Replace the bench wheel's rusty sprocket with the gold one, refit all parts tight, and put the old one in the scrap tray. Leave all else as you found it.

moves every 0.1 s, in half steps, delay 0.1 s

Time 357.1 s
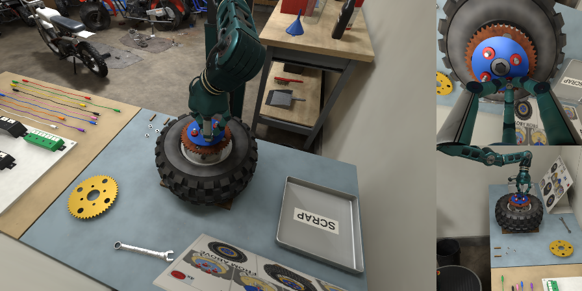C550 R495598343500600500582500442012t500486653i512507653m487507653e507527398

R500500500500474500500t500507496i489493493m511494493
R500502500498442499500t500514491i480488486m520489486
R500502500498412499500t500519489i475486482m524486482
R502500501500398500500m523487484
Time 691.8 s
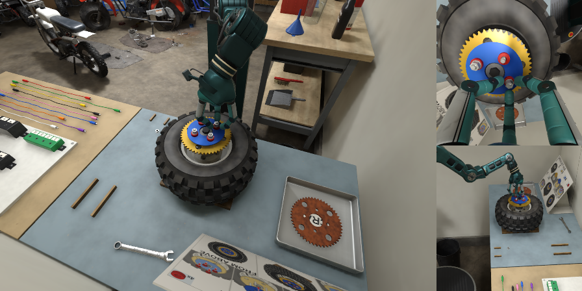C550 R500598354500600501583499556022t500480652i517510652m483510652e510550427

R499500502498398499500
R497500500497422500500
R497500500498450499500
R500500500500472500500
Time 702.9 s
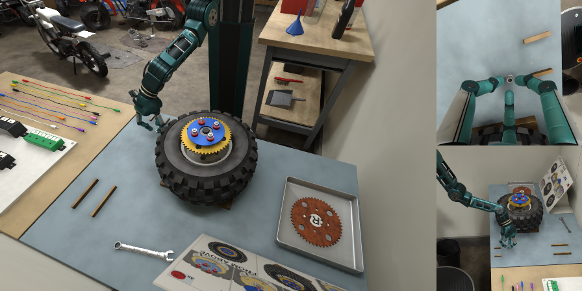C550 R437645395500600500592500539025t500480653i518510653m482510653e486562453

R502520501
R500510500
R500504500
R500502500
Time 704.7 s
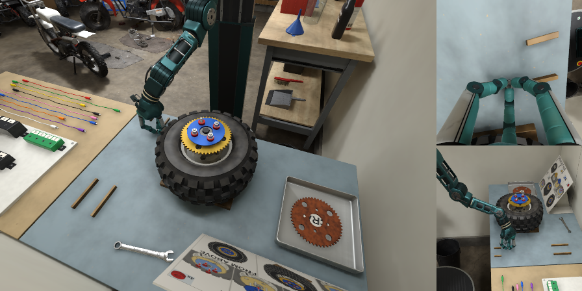C550 R437649395500600500591500542009t500488652i511506652m489506652e485561452

hold
R500486500
R500468500
R500448500
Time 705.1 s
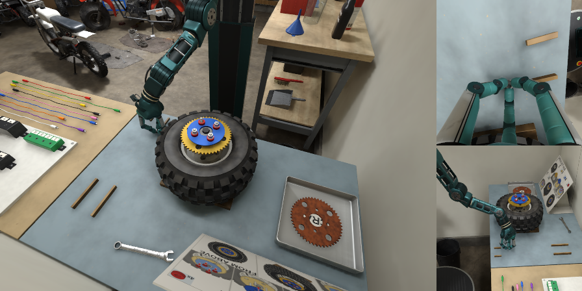C550 R437648395500600500591500542008t500488652i511506652m489506652e485561453

R500430500
R500412500
R500400500
R500396500
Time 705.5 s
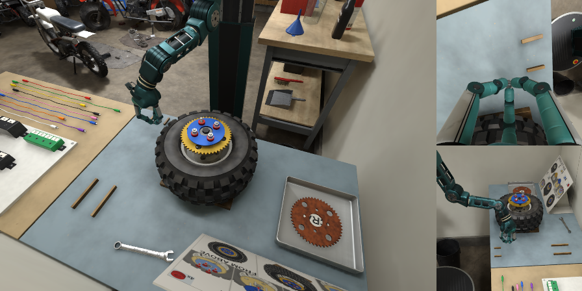C550 R437633395500600500591500542008t500488652i511506652m489506652e488564458

R501394498
R509394492
R519398484
R529408475501496498500
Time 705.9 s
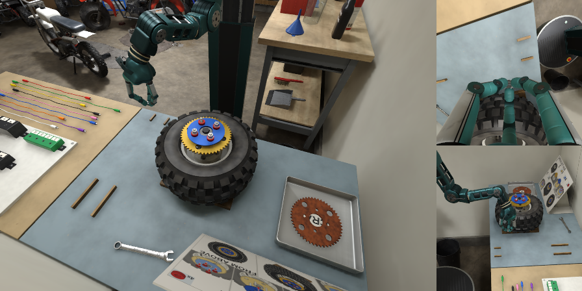C550 R438609395500600500591500542008t500488652i511506652m489506652e489564458

R541422467501490498500
R551442462501478498500
R556460459500468500500
R563476454500464500500
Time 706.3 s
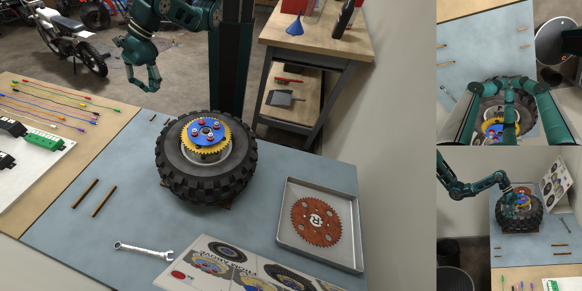C550 R447592388500600500587500550008t500488652i511506652m489506652e489562451

R570484449501464498500
R576492444501462498500
R582500441500462500500
R584502438498464499500
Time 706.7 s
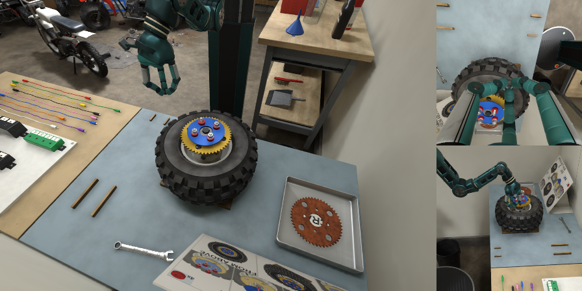C550 R462588377500600501569500572008t500488652i511506652m489506652e493560446

R583502439498464499500
R578502446498466499500
R568502451498472499500
R548500465498480499500
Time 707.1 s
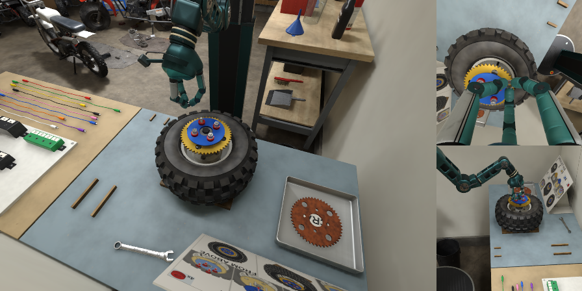C550 R480589364500600501547500588008t500488652i511506652m489506652e499557439

R528500479498486499500
R513500490
R505500497500498500500
hold
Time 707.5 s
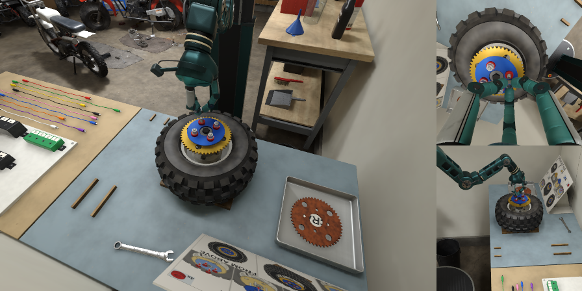C550 R488589359500600500536500593008t500488652i511506652m489506652e501555436

hold
R500500500
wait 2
R500512500500496500500
R498524499500492500500
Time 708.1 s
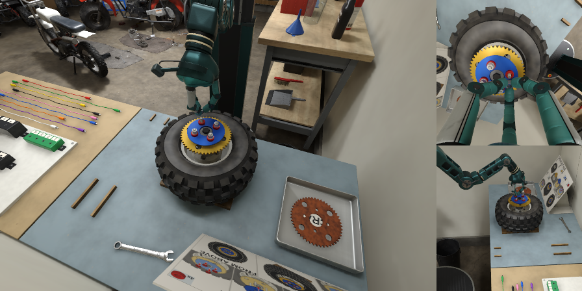C550 R488589358500600500536500593008t500488652i511506652m489506652e501555436

R498526499500494500500
R500520500
R500516500498508499500
R500514500498518499500
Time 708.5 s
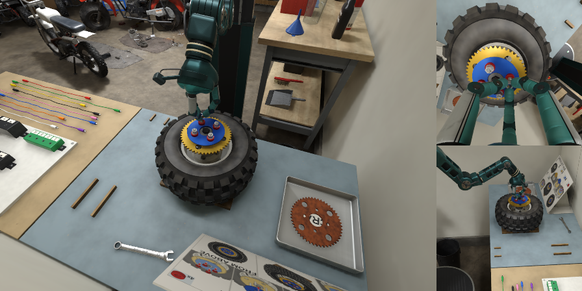C550 R488594358500600501532499595008t500488652i511506652m489506652e501556437

R502512501500522500500
R502512501502524501500
R501508498502518501500
R500502497500510500500
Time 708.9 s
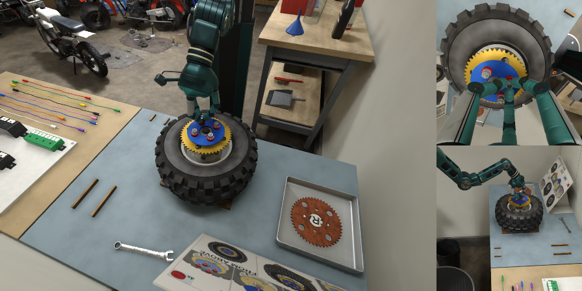C550 R488597359500600500547500588008t500488652i511506652m489506652e502556437

hold
hold
R501500498500506500500
R501502498500512500500
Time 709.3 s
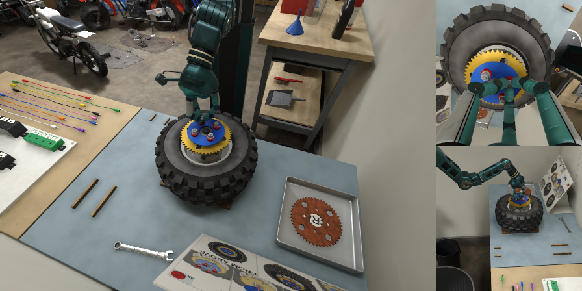C550 R488597358500600500551500586008t500488652i511506652m489506652e502555437

R500502497500522500500
R500500500500536500500
R501502498500560500500
R501502498502580501500
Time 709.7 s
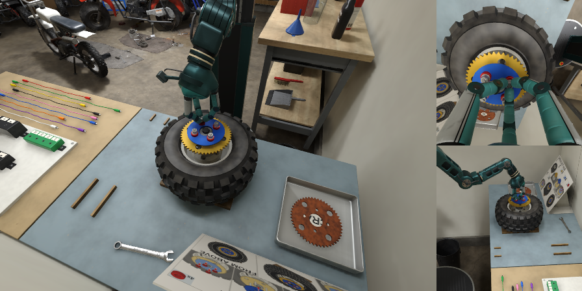C550 R488597358501600500565500576008t500488652i511506652m489506652e503554436

R501500498502590501500
R501502498500592500500
R501502498500592500500
R501500498502592501500
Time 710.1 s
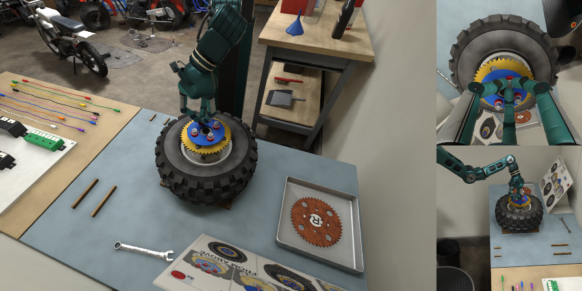C550 R488597358501600500598499521008t500488652i511506652m489506652e506548428

R501500498502592501500
R500500497502590501500
R500500497501570498500
R501500498501548498500
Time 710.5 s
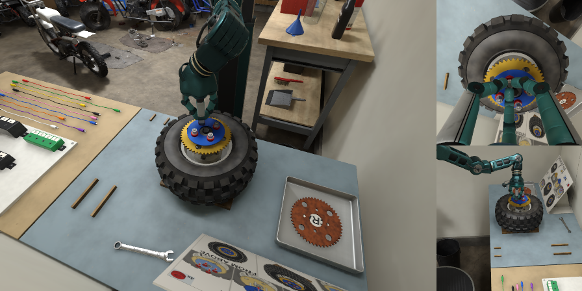C550 R488597358500600500589500454008t500488652i511506652m490506652e505534416

R501500498500528500500
R501500498500514500500
R501500498501506498500
hold
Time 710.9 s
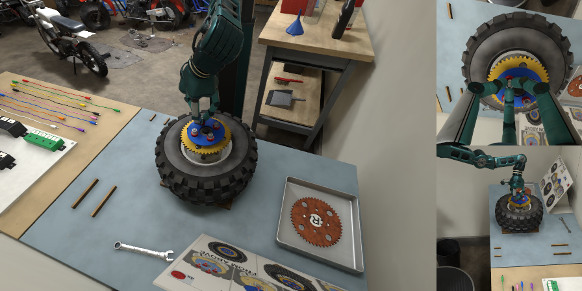C550 R488597358499600500574501433008t500488652i511506652m490506652e504526411

hold
R500500500498496499500t500506497i492495495m508496496
R500502500498490499500t500502499i497498499m503499499
R500502500500480500500t500499500i501500500m499500500
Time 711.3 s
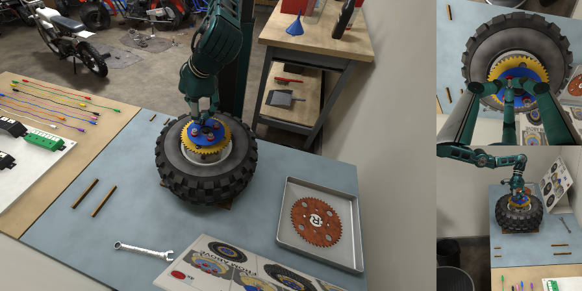C550 R488597358500600500575500433008t500488652i511506652m489506652e504526411

R500502500500464500500t500499500m499501500
R500502500500434500500t500498500i502501500m498501500
R500502500500406500500t500498500m498501500
R502500501500396500500t500495500i505503500m495503500
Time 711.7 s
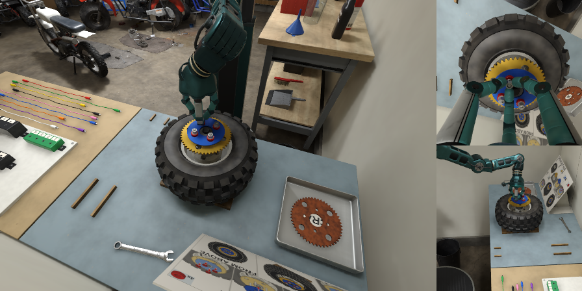C550 R488597358500600500591500459013t500485653i513507653m488507652e505536417

R500500503500394500500t500495499i505503499
R499500502500392500500t500497500i503502500
R499502502500392500500t500499500
R499502502498394499500
